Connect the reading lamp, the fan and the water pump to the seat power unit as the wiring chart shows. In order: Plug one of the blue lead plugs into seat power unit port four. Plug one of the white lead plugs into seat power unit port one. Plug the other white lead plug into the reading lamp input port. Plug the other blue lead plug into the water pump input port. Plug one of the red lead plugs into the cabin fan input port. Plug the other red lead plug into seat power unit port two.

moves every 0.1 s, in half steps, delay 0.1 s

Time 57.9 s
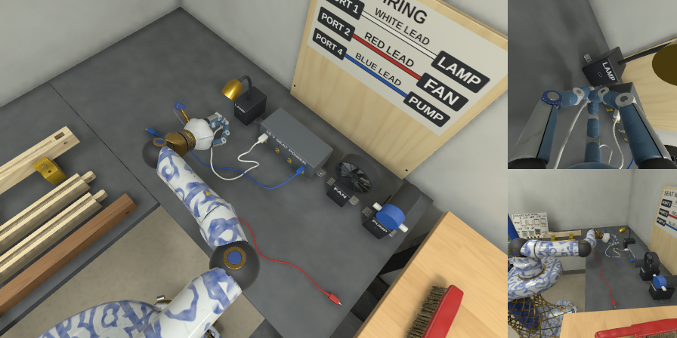C564 R487692383560547565580457458002t500488645i501501641m488508645e493652276

R511512517
R503506510502502499500t499525484i485492488m527476475
R500502504502502499500t499519488i492496494m520479481
Rt499518489i494497496m519480483
Rt499518489
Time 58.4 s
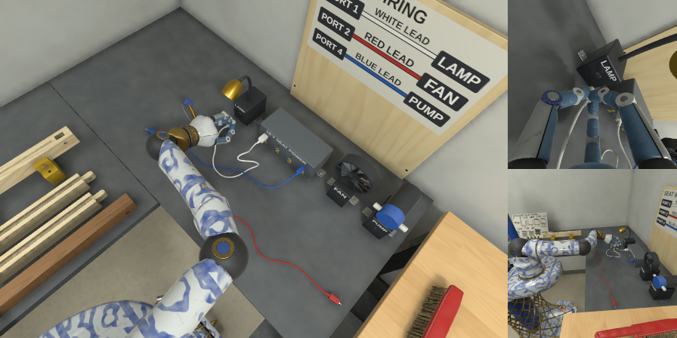C564 R490694385564546562577457452003t500488645i502501641m488508645e491653278

Rt499519489m519479483
hold
Rt499519488m520479482
hold
Rt499519488i494497496
Rt499519488
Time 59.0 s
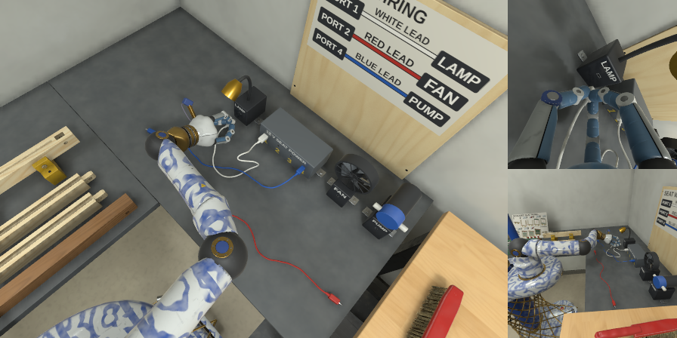C564 R489694386564546562577457452003t500488645i502501641m488508645e490653278

Rt499520488
R501498502t499520488m520478482
R502498504t499520488m520478481
R504496507497500499500t499520488i495497497
R505494513496502500500t499520488
R507494517496502500500t499520487e484500513
R507494517496502500500t499520487e485502510
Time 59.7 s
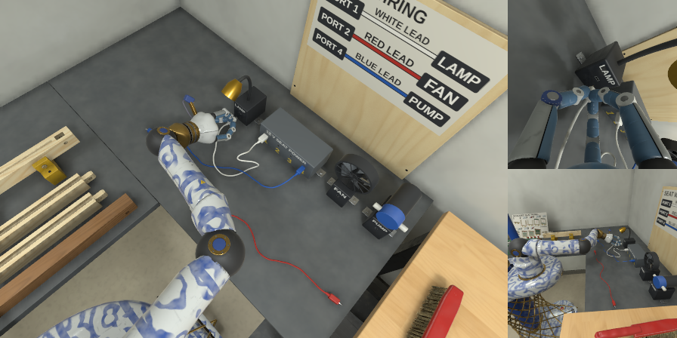C564 R491693388565547560576456452003t500488645i502501641m488508645e488652280

R509494516t499520488e489496509
R509498511t498521487e494490506
R509502509t498521487m521477480e495486507
R510502506t498521487i496498497e497484506
R509500509t498521487i496498498
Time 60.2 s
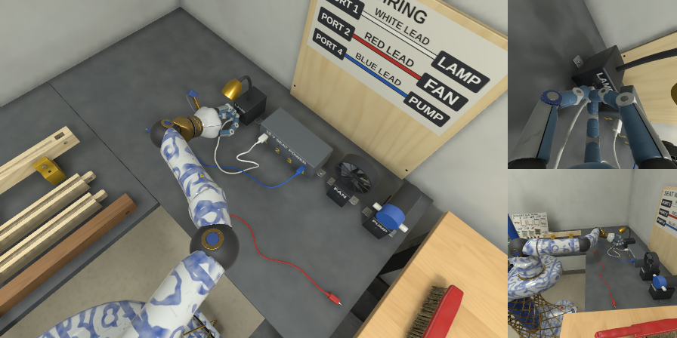C564 R493693391565548559576455452003t500488645i502501641m488508645e486650282

R511502508t498522486i494497497m523476478
R513504511t498525483i491495494m526475474
R517506514t498527481i488493491m529474471
R518506515t500525483i478487479m531481473
Rt500526483i478487478m532480472
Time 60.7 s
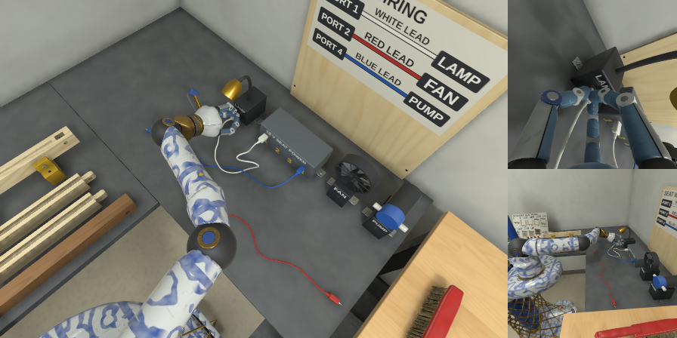C564 R493693392565548559576455453002t500489644i501501640m488509645e485649283

Rt500526482i477487478m533479470
R504504503t500524483i482488481m528477472
R494496494t500518488i498496500m517482482
Rt500488508i531517527m478502515
Rt500487509i532518529m479508517
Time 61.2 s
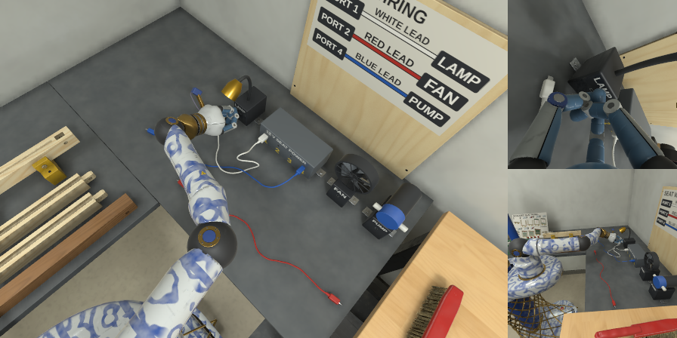C564 R495694393565548559576455452010t500501640i480487622m514502632e485650283

R499500498t500489506m479508515
Rt500498501m490502505
hold
Rm499497500
Rt500498500i503502501m497497500
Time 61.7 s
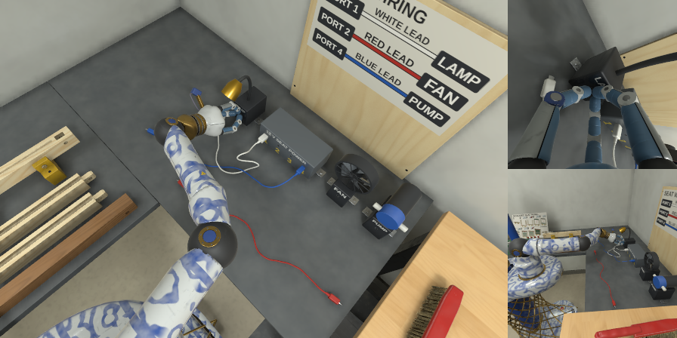C564 R495694393565548559576455452006t500490646i509505646m492509647e486650283

Rt500492500i507504500m492500499
Rt500488500i510506500m489503500
Ri511507500
Ri511507501
Ri510506502
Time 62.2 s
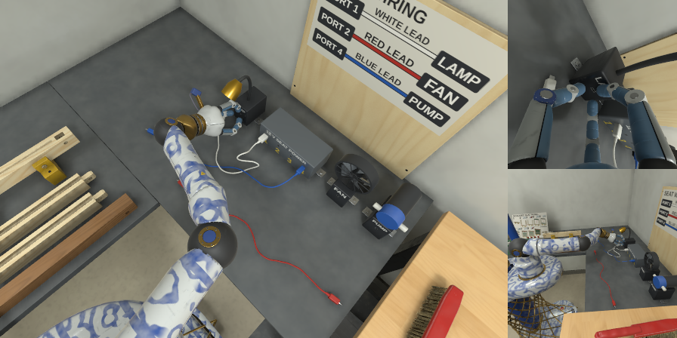C564 R494694393565548559576455452025t500478646i516509644m481511647e486650283

Ri510506503
R499498498
R492496490i510505504
R479492479i509505504
R466490468i506503502
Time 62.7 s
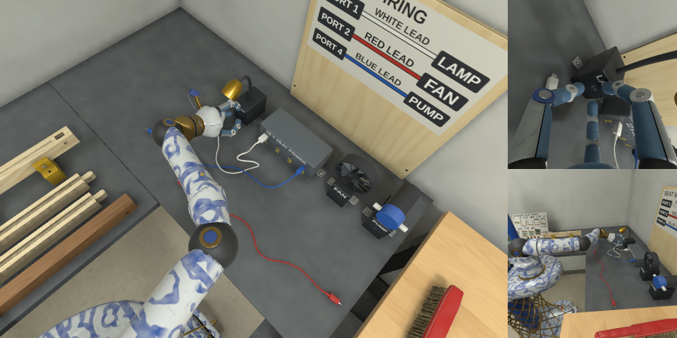C564 R492693391565548559576455452033t500477646i525515648m481511647e487649282

R462488464i497498500
R464490467i494496499
R477494479
R489498488i496498499
R495498496
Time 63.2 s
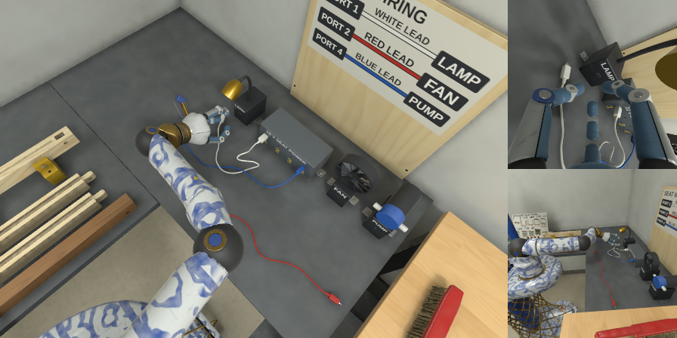C564 R485691384565547559576455452030t500477646i521512647m481511647e489647280

hold
hold
R499500498
hold
hold
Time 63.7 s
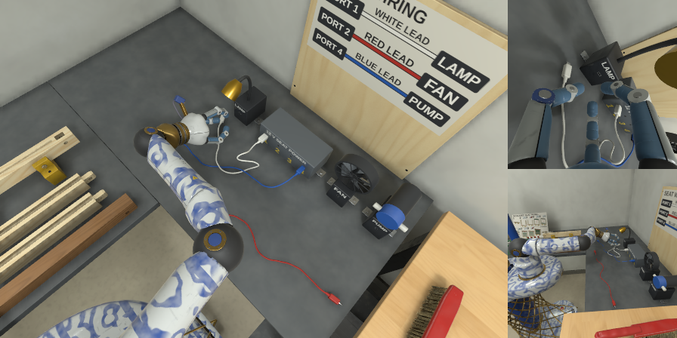C564 R485691384565548559576455452029t500477646i520512647m481511647e489647281

hold
R500500500500496500500e506508494
R499502498498490501500
R496506497496478502500
R493506499496464505500
R492508498494456506500
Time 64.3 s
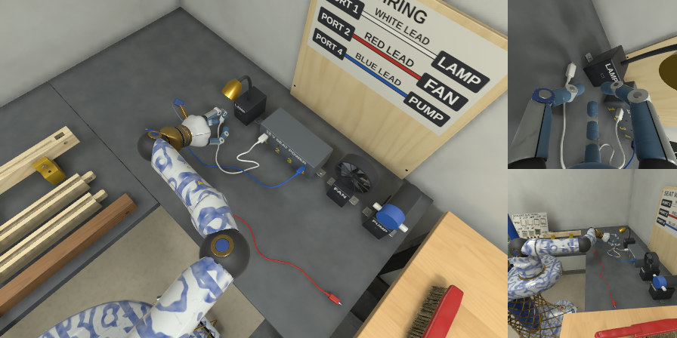C564 R483692384555550567582456465029t500477646i520512647m481511647e494647276

R492510498492452507500
R492512498492452507500
R492510498494456506500
R495504498496468505500
R497502499497482504500
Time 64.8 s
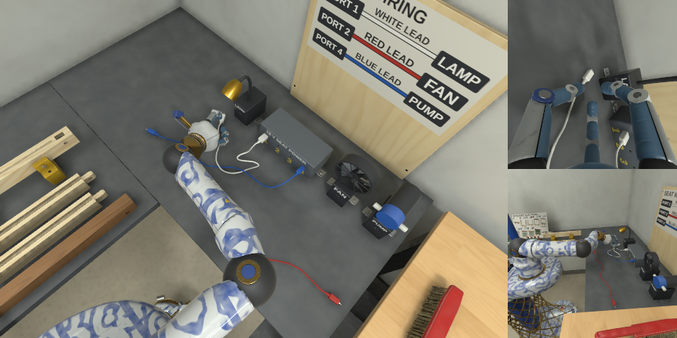C564 R480695383526556578591458500030t500477646i520512647m481511647e504644265

hold
R498500501498496501500
hold
R500500500
hold
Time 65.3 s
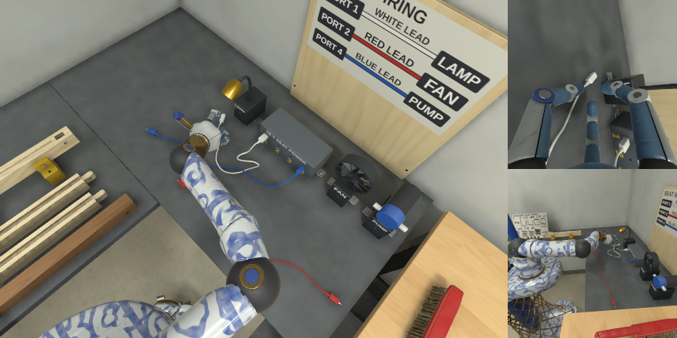C564 R480696383522558579591459504030t500477646i520512647m481511647e505644264

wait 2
R503502505
R505504513
R508512530
R510518543
R512522542
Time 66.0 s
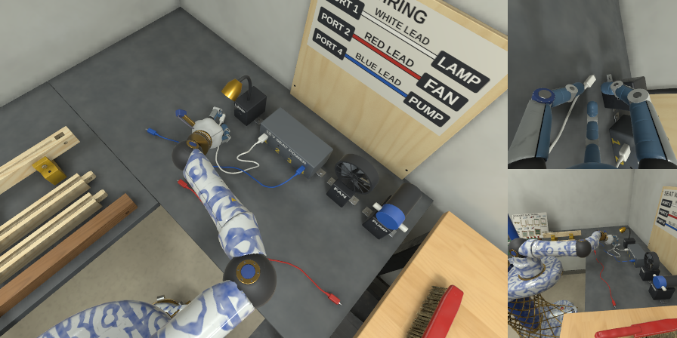C564 R482698389522558579591459504029t500477646i520512647m481511647e502645268

R510522535
R508520523
R506518515
R502512508
R502506504
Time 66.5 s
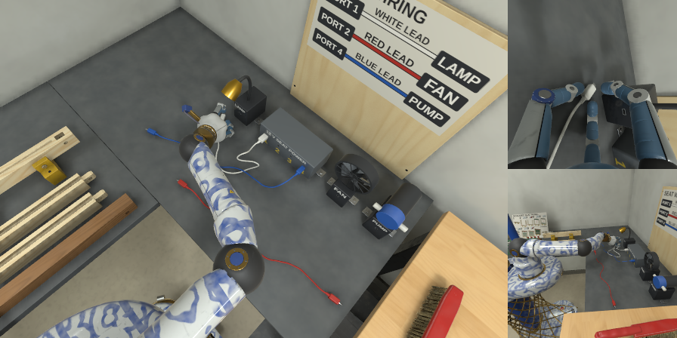C564 R484703395522558579591459504029t500478646i520512647m481512647e498648272

R501504502t500499501m499500500
R501504502
R501504502m498499500
hold
Rt500497501
Rm497499501
Rt500496502
hold
Rt500500501i497498499m500498500
R501506502t500504500i495497499m503497500
R499506503t500505500i495497500
R498506501t500504500m503497500
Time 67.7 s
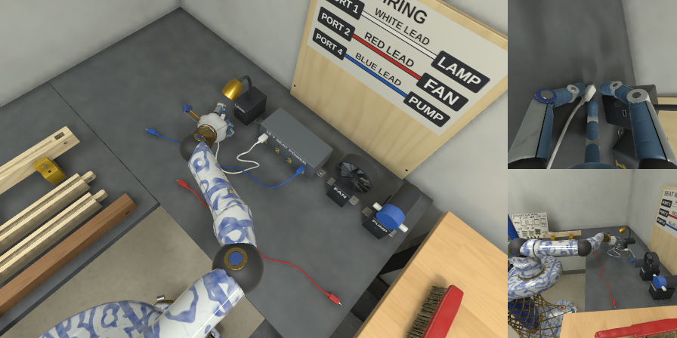C564 R484703395522557579591459504022t500482646i517510646m484510646e498649272

R500506500t500504500i496498500m503497500
Ri496498500m503497501
Rt500504498i493496496m505496497
R500504500500500500500t500514492i481489487m518488487
Rt500522486i474484478m527482477
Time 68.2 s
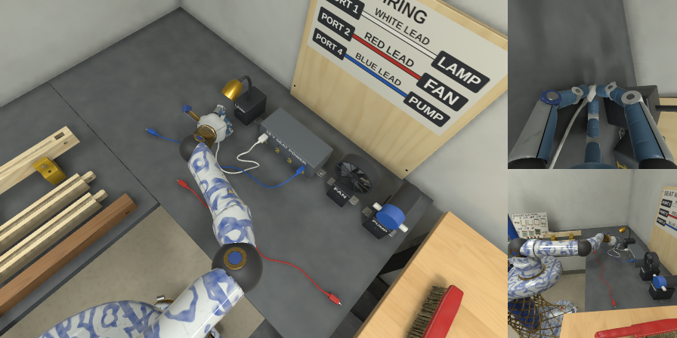C564 R483704396522557579591459504011t500486646i510506645m488509646e498649272

R502496499t500519489i482489486m522483482
R502490499i485491488m522483482e502500499
R500490500m523482481
Rt500514492i493496495m517485487
R500498500t500512493i495497497m514486489
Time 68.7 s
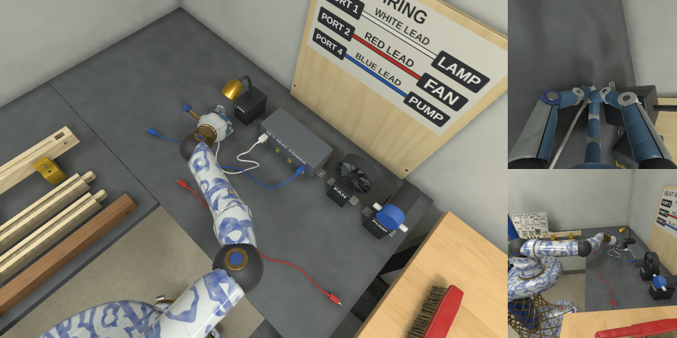C564 R483702396522557579591459504004t500488645i503502640m490509645e498649272

hold
Rt500515492i492495495m517483486
R498496496t500519489i488493491m521481482
R496494493t500519488i487493491m522480481
R493488488502506499500t500520488
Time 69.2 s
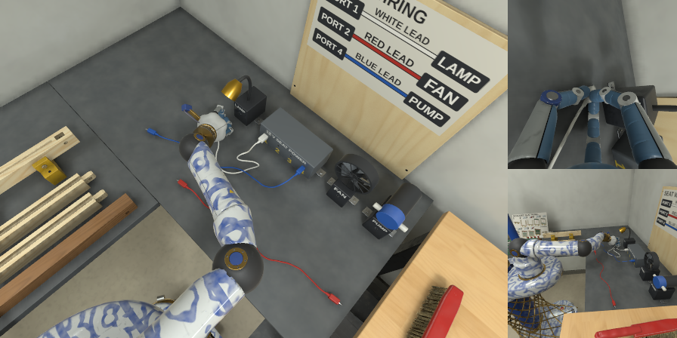C564 R483702395522557579591459504004t500487645i503501640m489509645e498649272

R494484481504516498500
R502480474505532497500
R510480472509544495500t500521487i486493490m523479479
R514480472511552494500t500524484i483491486m527477475
R515480473512552493500t500527482i480489483m529476471
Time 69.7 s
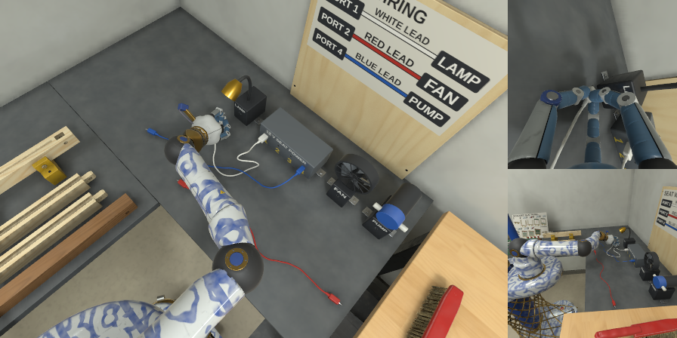C564 R484697389542552574588457480003t500488645i502501640m489508645e496649274

R518484483511544494500t500528480i479489481m531475468
R518490495507534496500
R513494502504520498500e475512521
R507498505t499525482i482490484m528475471e489508509
Rt499523485i485492488m525476475
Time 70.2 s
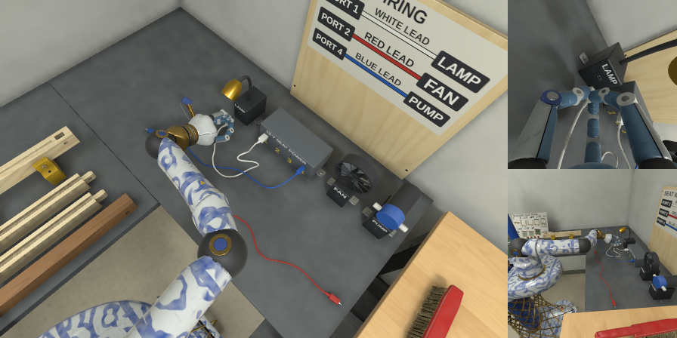C564 R489694386564546562577457453002t500488644i501501640m489508645e490651279

Rt499519488i490495493m521478480
R500500500
R500500500500502500500t499520488
hold
hold
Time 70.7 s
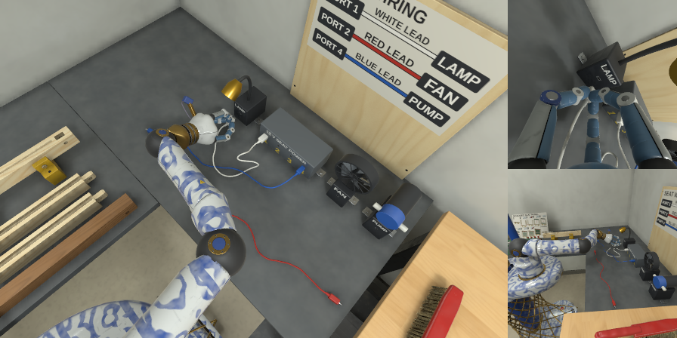C564 R489694387564546561576457452003t500488645i502501640m489508645e489651280

hold
R501498502t499521487i491496494m522477479
R502498504501500497500
R505496509500500496500
R509494511501500493500
R509494513501500493500
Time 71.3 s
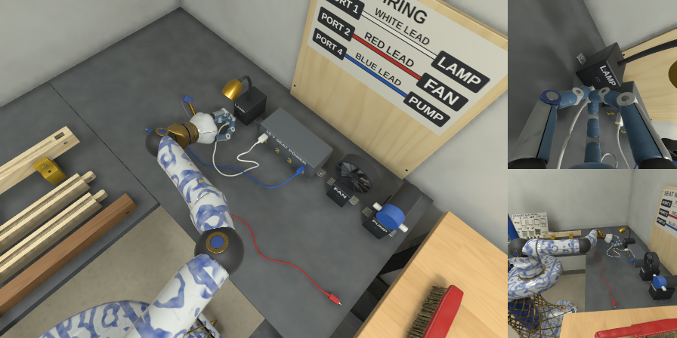C564 R490693388565545561575456452003t500487645i502501640m489508645e488651281

R511498512501500493500
R510500510500500496500t499521486i492497495m522476478
R509502509
R508502507
R510504506
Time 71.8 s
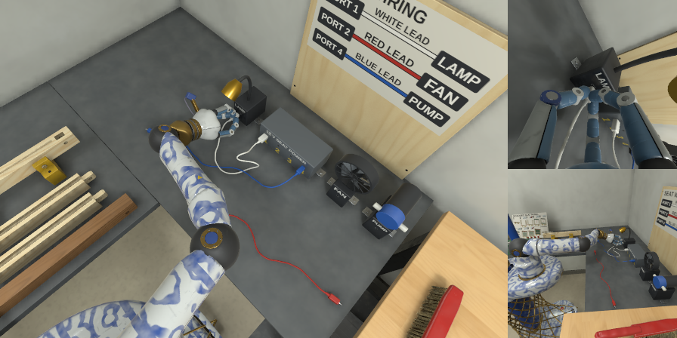C564 R493693391567542561573453452003t500487645i501501640m488508645e486651282

R511504508t499523485i492497495m524475476
R512504509t499526482i489495492m527474471
R516504512t499529480i486493490m530473467
R517506514t499530478i485492488m532473465
Rt499530478i485492489m531473467
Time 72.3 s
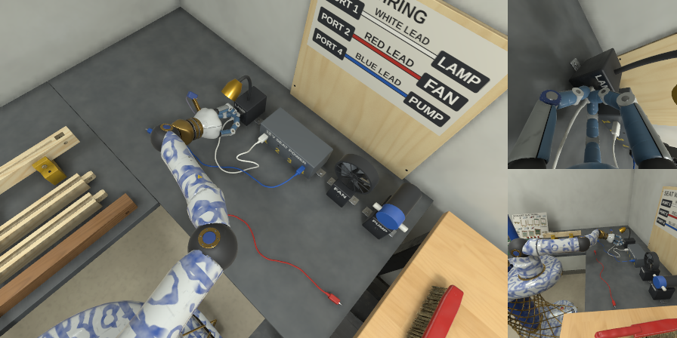C564 R494693392567542561574453452002t500487644i501501639m488507645e485651282

Rt500527481i479487479m533480470
R508506507
R506504503
hold
hold
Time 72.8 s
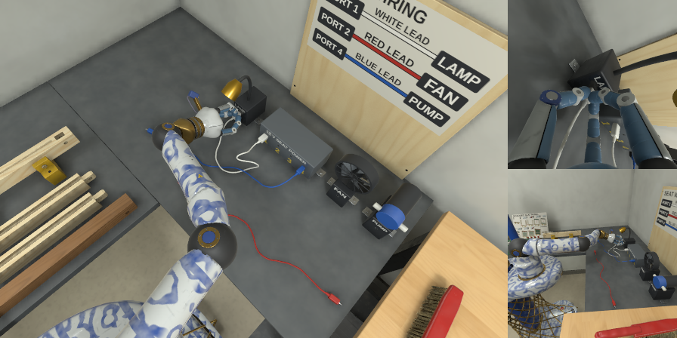C564 R494693393567542561574453452002t500488644i500501639m490509644e486650282

R502504499
R500502496
R500502496
Rm530477471
hold
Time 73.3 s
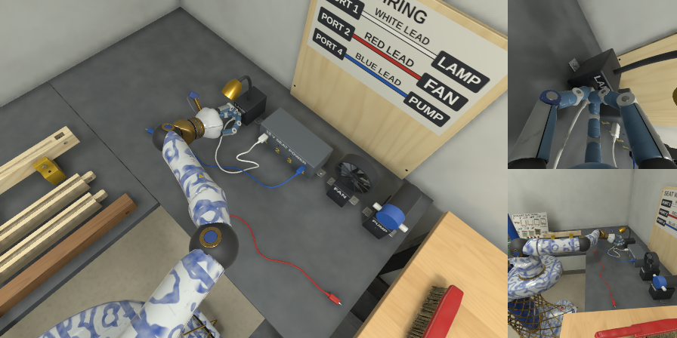C564 R494693392567541561573453451002t500488644i501501639m490509644e486650282

hold
Rt500514492i488493490m517487487
Rt500501500i499500500m501500500
Rt500499500i501500500m499500500
Rt500499500i501501500m499500500
Rt500498499i502501500m499500499
R500500500t500498499i503502500m498500499
Rt500494500i510506503m494501500
Rt500492502i513507506m493501502
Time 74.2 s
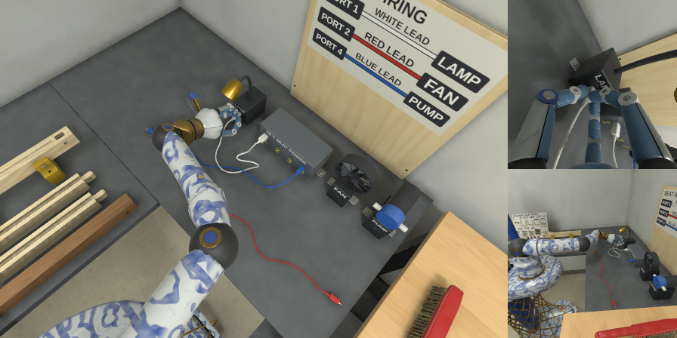C564 R494694392567542561573453451009t500484644i504503639m488511644e486650282

Rt500495502i512507506
Ri509505504
R499498498m498500501
R494498494i503501501
R485492485i502501501
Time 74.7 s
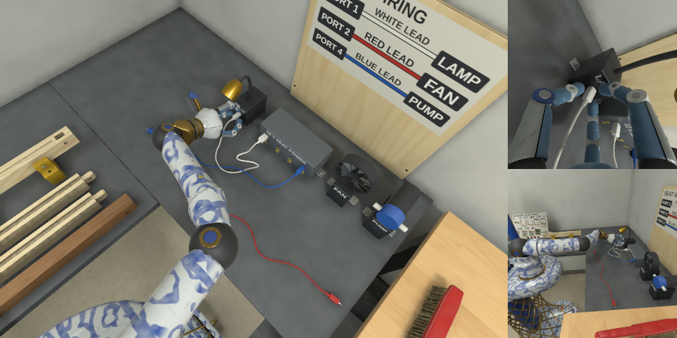C564 R494693392567542561573453451028t500478646i518511646m481512647e486650282

R473482472e513500491
R462474464500494500500e520492487
R455470463497484499500e532482475
R455472468497470499500
R455478477496454500500
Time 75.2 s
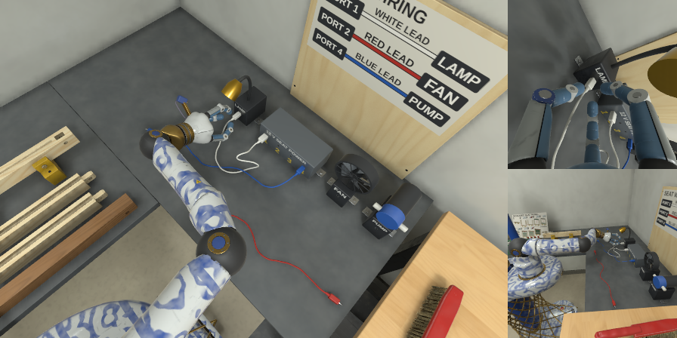C564 R485688384562542566577452458029t500478646i519511647m481512647e493647277

R456484483493444499500t500499500
R458484487493442499500
R458486487494440501500
R458488487494440501500
R459492488494440501500
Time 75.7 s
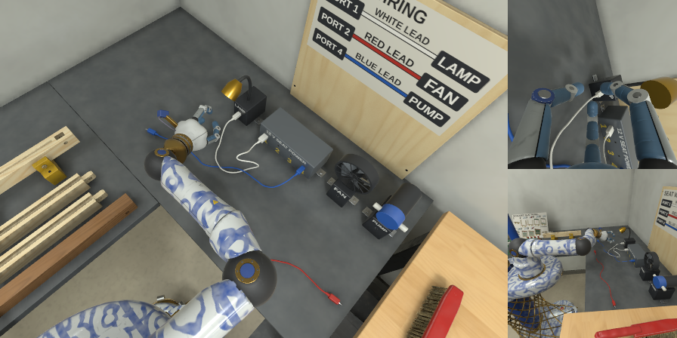C564 R473685380525546585587451501029t500477646i519511647m480512647e506640263

R457494489494438501500
R456496490494438501500
R455498488494438501500
R455504488494438501500
R454508491494438501500
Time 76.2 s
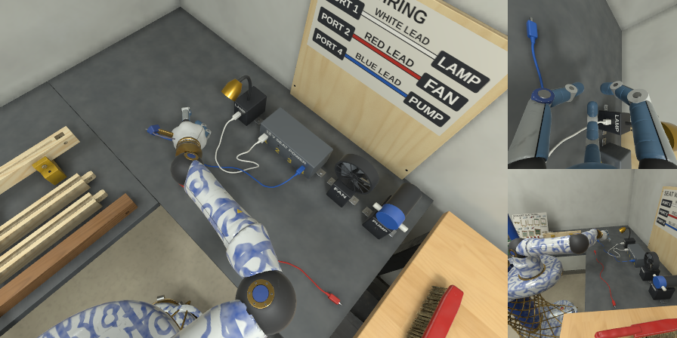C564 R460685377479552583573452548030t500477646i519511647m480512647e507623258

R458508494494440501500e388362566
R460504494496442500500e395416570
R457516489493440499500e421478564
R457520492493440499500e443518561
R459530493493448499500
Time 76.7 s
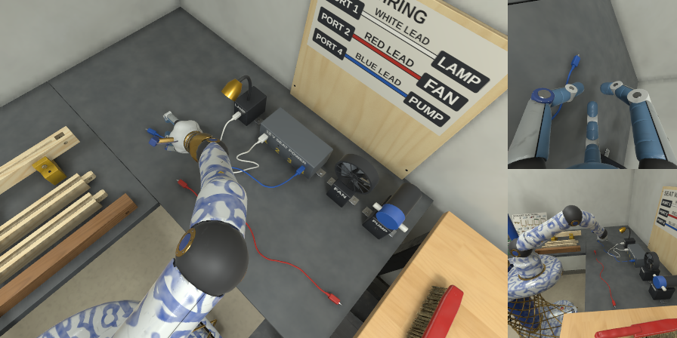C564 R448689374441555559539456581030t500477646i519511647m480512647e486607274

R466536496495462498500
R475534500497478499500
R485524502498490501500
R494512501
R498506501
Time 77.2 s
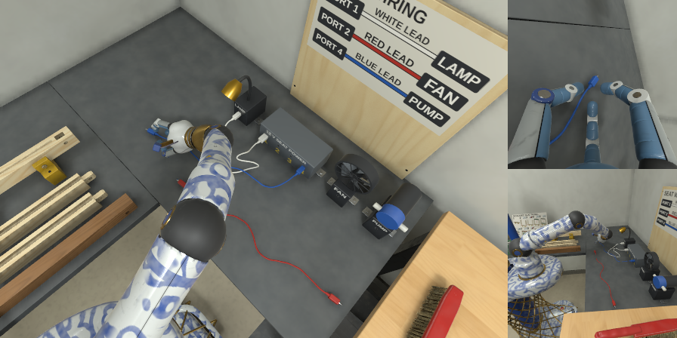C564 R441696373429557540518459590030t500477646i519511647m480512647e481616281

hold
hold
hold
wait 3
R496500505
R490502510
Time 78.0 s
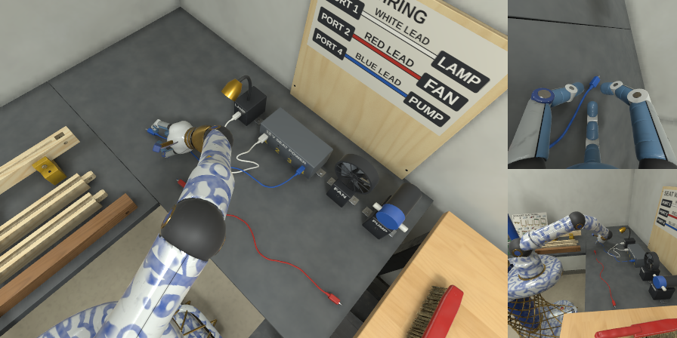C564 R441697374429557541518459589030t500477646i519511647m480512647e481616281

R478508522500498500500
R469514531500496500500
R467518532500496500500
R472518524
R481518515
